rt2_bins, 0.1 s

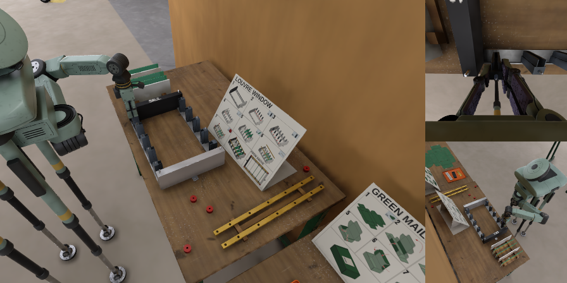R 490 148 98, 0 0 -100, 0 -100 0, 21. Base. Camera 390 -849 871, 32 61 -72, 88 -47 0

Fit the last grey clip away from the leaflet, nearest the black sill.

0 128 128 127 128 128 128 255 128 128 128
